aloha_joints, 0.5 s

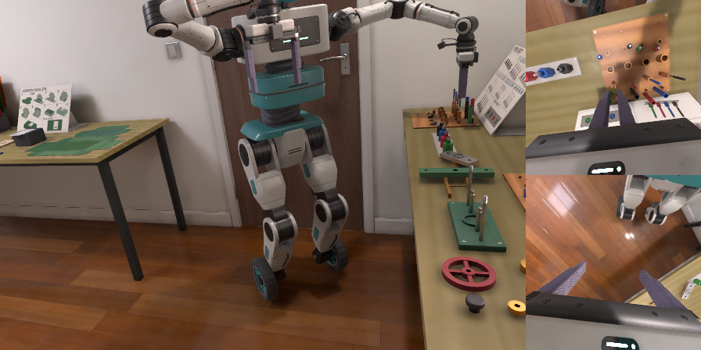R joints 120 50 -98 113 -66 97 -117, 388 -209 1076, 0 0 -100, 0 100 0, 128. L joints 30 99 -51 84 101 -71 31, 315 636 869, 0 0 -100, -71 71 0, 17. Torso joints 361. Base. Camera 1389 -687 1264, -86 34 -39, 42 90 -13
[0.529, 1.734, -0.888, 1.470, 1.757, -1.239, 0.545, 0.13, 2.103, 0.871, -1.710, 1.969, -1.152, 1.688, -2.042, 1.00, 0.361, 0.000, 0.000, 0.000]

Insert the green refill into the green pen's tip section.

[0.510, 1.705, -0.915, 1.454, 1.746, -1.192, 0.546, 0.13, 2.103, 0.871, -1.710, 1.969, -1.152, 1.688, -2.042, 1.00, 0.361, 0.000, 0.000, 0.000]
